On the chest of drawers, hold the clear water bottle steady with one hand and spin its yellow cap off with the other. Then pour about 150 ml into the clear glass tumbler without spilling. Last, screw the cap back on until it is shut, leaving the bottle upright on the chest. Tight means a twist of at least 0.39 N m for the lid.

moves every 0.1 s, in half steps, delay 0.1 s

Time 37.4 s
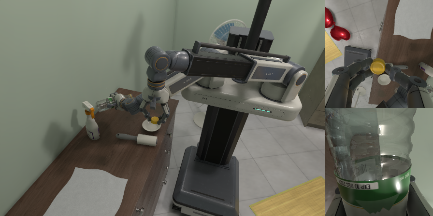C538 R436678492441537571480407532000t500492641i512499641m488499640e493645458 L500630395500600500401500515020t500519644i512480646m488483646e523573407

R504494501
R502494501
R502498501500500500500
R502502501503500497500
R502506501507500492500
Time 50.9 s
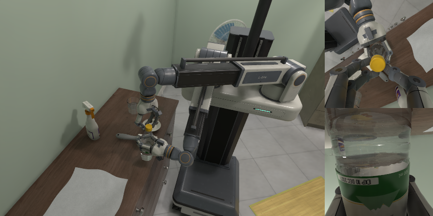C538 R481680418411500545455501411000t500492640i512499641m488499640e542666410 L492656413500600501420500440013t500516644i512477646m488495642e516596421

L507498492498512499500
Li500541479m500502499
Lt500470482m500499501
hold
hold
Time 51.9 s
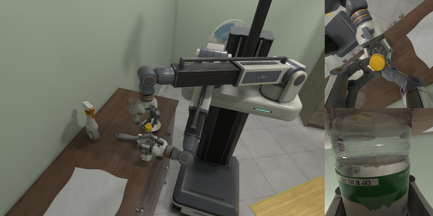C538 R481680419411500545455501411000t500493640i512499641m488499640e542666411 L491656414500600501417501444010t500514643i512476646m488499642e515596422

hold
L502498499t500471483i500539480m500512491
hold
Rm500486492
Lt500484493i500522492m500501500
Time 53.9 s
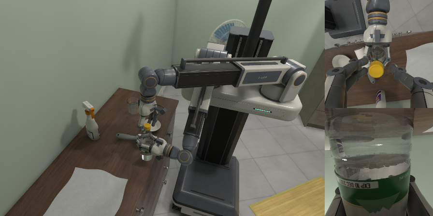C538 R480681419410501544456500410000t500492640i512499641m488498640e542666412 L493656411500600500469500405041t500529645i512471647m488470647e516596420

L502498499500400500500
L502496501500400500500
L502496501500420500500m500501500
L500498500500460500500
hold
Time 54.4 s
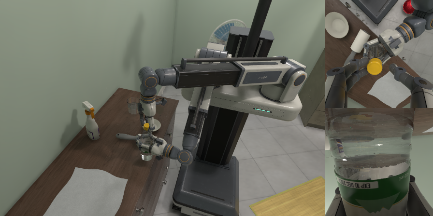C538 R480681419410501544456500410000t500493640i512499641m488498640e542666412 L493656411500600500547500412041t500529645i512471647m488471647e516595420

hold
hold
hold
hold
hold
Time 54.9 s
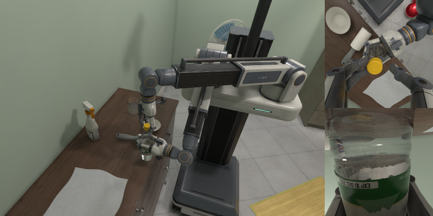C538 R480681419410501544456500410000t500493640i512499641m488498640e542666412 L493656411500600500548500412041t500529645i512471647m488471647e516596420

hold
L502496507t500496500m500505500
L503494511
L503496509t500496500m500505500
Lt500496500m500505500
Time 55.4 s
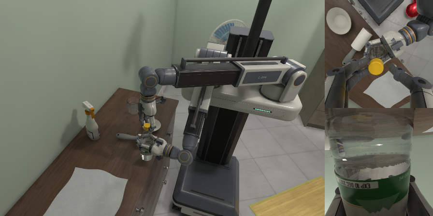C538 R480681419410501544456500410000t500492640i512499641m488498640e542666412 L493655412500600500548500412036t500526645i512471647m488475647e517595422

Lt500496500m500501500
Lt500496501
Lt500496501
Lt500496500
Lt500494500
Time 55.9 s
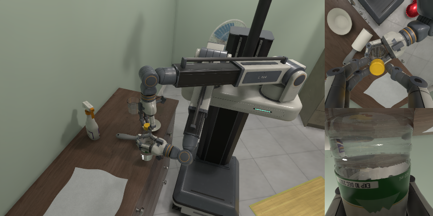C538 R480681419410501544456500410000t500492640i512499641m488498640e542666412 L493655413500600500548500412030t500521646i512471647m488476647e517595422

Lt500498500i500501500m500502500
Lt500488495i500510498m500511497
Lt500479490i500518495m500519494
Lt500472484i500522492m500525490
Lm500526490
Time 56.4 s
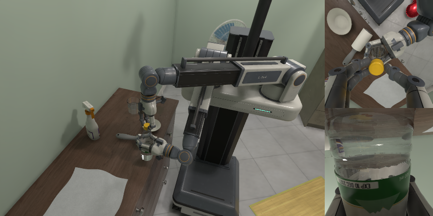C538 R480681419410501544456500410000t500492640i512499641m488498640e542666412 L493656412500600500548500412022t500517645i512478645m488477647e517595422

Lt500470483i500520493m500528488
Lt500468480i500522491m500531486
Lt500467479i500524491m500532486
Rt500526483i500484491m500487493
hold
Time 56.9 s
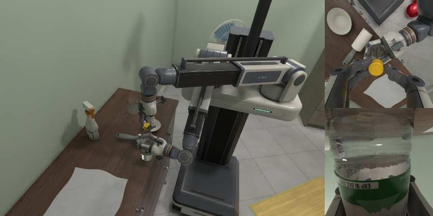C538 R480681419410501544456500410000t500492640i512499641m488498640e542666412 L493656412500600500548500412021t500516644i512479645m488477646e517596422

L501496502500506500500
L503496503500512500500
L504496501500518500500
L506496502500522500500
L506496502500522500500
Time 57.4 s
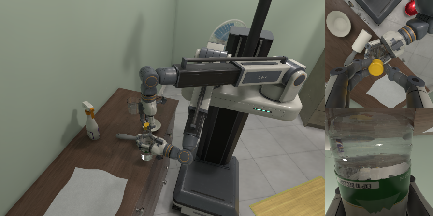C538 R480681419411501545455499411000t500493640i512499640m488498640e542666412 L493656412500600500540500408021t500516644i512478645m488477646e517595421

L506496502500522500500
L506496502498518499500
L506496502498512499500
L503496503500510500500
L504498501501510498500
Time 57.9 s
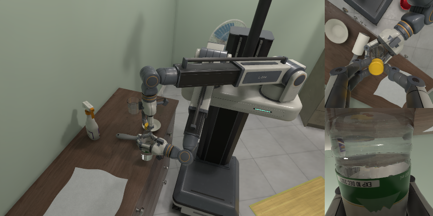C538 R481681419411501545455499411000t500493640i512499640m488498640e542666412 L494656413499600500528500404021t500516644i512478646m488478646e518595422

L504498501501510498500
L504496501498510499500
L504496501498510499500
L504498501500510500500
L504498501500510500500
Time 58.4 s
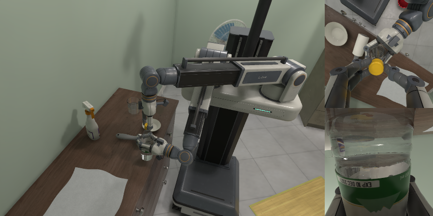C538 R480681419411501545455499411000t500493640i512499640m488498640e542666412 L494656412500600500521500402021t500516644i512478646m488478646e517595421

L504496501501510498500t500467480i500525489
L504498501499510498500
L504498501498512499500
L506498502500512500500
L504498501500510500500
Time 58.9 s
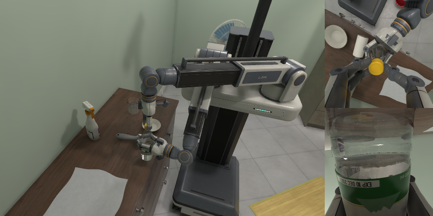C538 R480681419411501545455499411000t500493640i512499640m488498640e542666412 L493656412499600500515500401021t500516644i512477646m488478646e517595421

L504498501500510500500
L504498501499512498500
L504498501499512498500
R500496500498500499500 L502498501499496502500
L502498501501494502500
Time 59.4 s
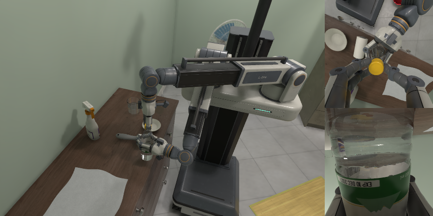C538 R481681419411501545455499411000t500493640i512499640m488498640e542665412 L493656412500600500510500400021t500516644i512477646m488479646e517595421

hold
hold
hold
R501500502502498501500t500515492i500491496m500492496 Lt500481491i500515495m500518494
Rt500501500i500499500m500499500 Lt500498500i500502500m500502500
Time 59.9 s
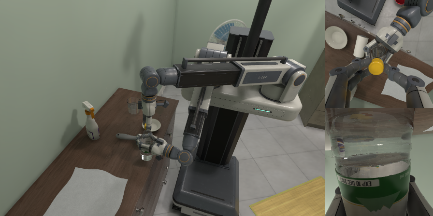C538 R480680419411501546454498411000t500493640i512499640m488498640e542666411 L493656412499600501513501401021t500515644i512477646m488478646e518595421

Rt500499500i500501500m500501500 L502496501t500501500i500499500m500499500
Rt500498500i500502500m500502500 Lt500502500i500498500m500498500
R501500502t500499499i500503500m500503500 Lt500503500i500497500m500497500
R501500502t500494501i500512502m500512502 L504492501t500510500i500493500m500494500
Rt500480503i500527504m500527505 L508468500t500520500i500484500m500484499
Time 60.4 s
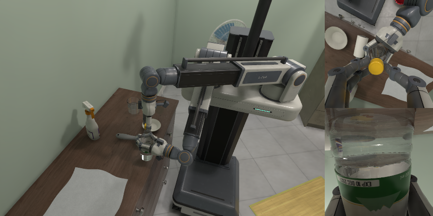C538 R480681419411501545455498411000t500487641i512503641m488503641e542666411 L493655412499600500512501401028t500519645i512474646m488475647e518595421

Rt500466503i500540503m500541504 L517440499t500523500i500481500m500478499
Rt500462502i500542502m500544502 L536418498t500517500i500487500m500485499
Rt500468501i500533501m500534501 L553406497i500495500m500494500
Ri500520500m500520500 L566406495
Rt500493500i500510500 L573414493
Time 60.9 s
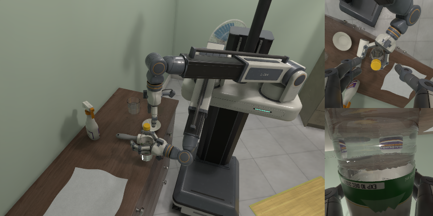C538 R480681419411501545455499411091t500444645i512552646m488553646e542666412 L502637412498600500512501401069t500543645i512456646m488456646e527578421

Rm500503500 L576426492
L571438492
L556452496
L540466498
L523482499
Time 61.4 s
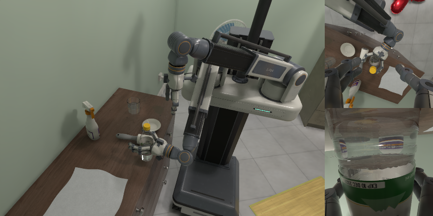C538 R480681419411501545455499411100t500441645i512558646m488558646e542666412 L519621410498600500512501401069t500543645i512457646m488457647e542566420

hold
hold
R504498499
R524496491
R544492480
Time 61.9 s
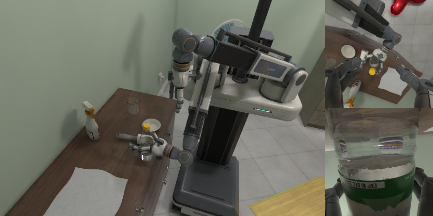C538 R481681419411501545455499411100t500441645i512558646m488558646e544666411 L520619410499600501512501401069t500543645i512457646m488457647e543565420

R561488471
R574484464
R576478463
R574470464
R566464468
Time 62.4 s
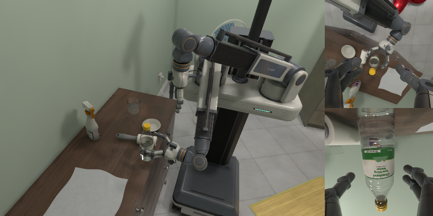C538 R499677410411501545455499411100t500441645i512558646m488558646e558663403 L520619410499600501512501401069t500543645i512457646m488457647e543565420

R556460473
R539462483
R522468490
R509482497
R504492499
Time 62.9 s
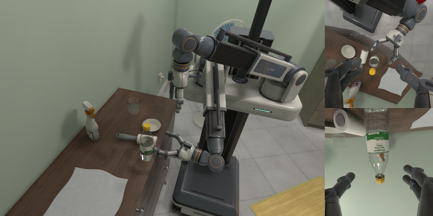C538 R509668405411501545455499411100t500441645i512558646m488558646e565656400 L521619410499600501512501401069t500543645i512457646m488457647e543566420

hold
hold
hold
hold
hold
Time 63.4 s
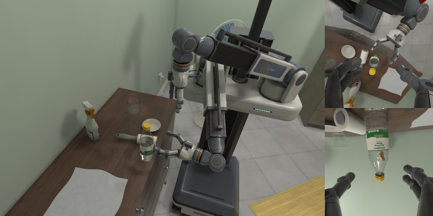C538 R510668405411501545455499411100t500441645i512558646m488558646e565656400 L521619410499600501512501401069t500543645i512457646m488457647e543565420

hold
hold
hold
hold
hold
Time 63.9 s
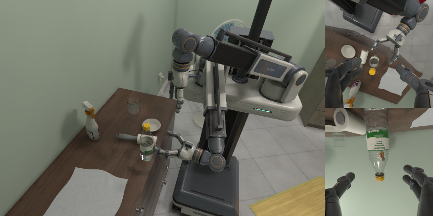C538 R510668405411501545455499411100t500441645i512558646m488558646e565656400 L521619410499600501512501401069t500543645i512457646m488457647e543565420

hold
hold
hold
hold
hold
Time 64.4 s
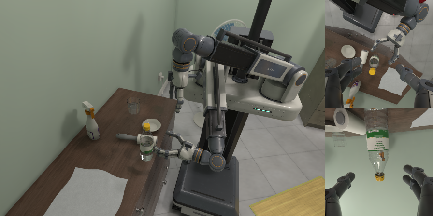C538 R510668405411501545455499411100t500441645i512558646m488558646e565656400 L521619410499600501512501401069t500543645i512457646m488457647e543565420

done
